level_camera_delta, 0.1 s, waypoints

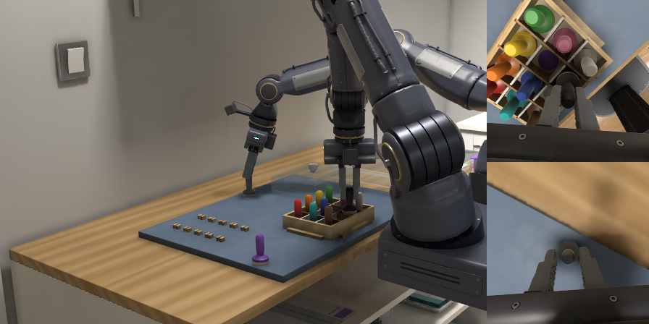R -5 494 1782, -29 96 5, 15 0 99, 28. L 219 484 1536, 0 100 0, 100 0 -8, 16. Base. Camera 575, -1 25 97, 100 4 0

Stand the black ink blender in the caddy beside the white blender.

R500510500500498500500 L500514500501500500494 B500500500
